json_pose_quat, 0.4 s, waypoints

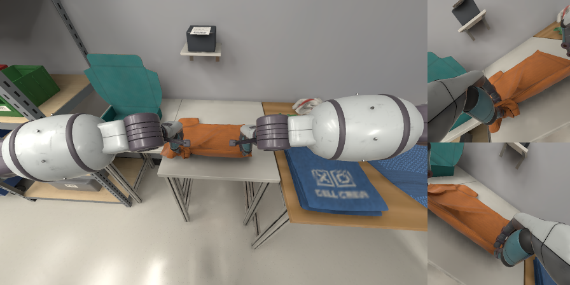R 619 -126 83, 1 0 -100, 100 1 1, 0, tips 23 54 151, 31 71 154, 6 67 152. L 622 142 101, 7 0 -100, -100 4 -7, 0, tips 23 -50 152, 29 -71 155, 6 -64 152. Base. Head 0 48. Camera 217 0 584, 67 0 -74, 0 -100 0
{"right": {"position": [0.619, -0.126, 0.083], "rotation": [0.004, 0.703, 0.711, 0.005], "gripper": 0.000, "thumb": [0.023, 0.054, 0.151], "index": [0.031, 0.071, 0.154], "middle": [0.006, 0.067, 0.152]}, "left": {"position": [0.622, 0.142, 0.101], "rotation": [0.026, -0.692, 0.721, -0.024], "gripper": 0.000, "thumb": [0.023, -0.050, 0.152], "index": [0.029, -0.071, 0.155], "middle": [0.006, -0.064, 0.152]}, "base": [0.000, 0.000, 0.000], "head": [0.001, 0.839]}

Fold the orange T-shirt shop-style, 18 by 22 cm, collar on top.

{"right": {"position": [0.597, -0.127, 0.068], "rotation": [0.044, 0.702, 0.710, 0.045], "thumb": [0.024, 0.073, 0.142], "index": [0.029, 0.055, 0.148], "middle": [0.006, 0.064, 0.151]}, "left": {"position": [0.596, 0.142, 0.082], "rotation": [0.061, -0.690, 0.719, -0.058], "thumb": [0.025, -0.074, 0.142], "index": [0.029, -0.051, 0.147], "middle": [0.006, -0.060, 0.150]}}
